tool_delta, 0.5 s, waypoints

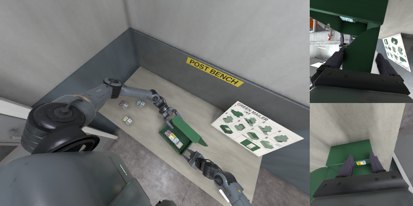R 237 854 -38, -35 86 37, -73 0 -69, 47. L 164 787 180, 65 31 -70, 73 0 68, 92. Base. Camera 943, 0 92 40, 100 0 0

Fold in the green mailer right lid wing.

R503501504500501500500 L509484475500500500500 B500500500
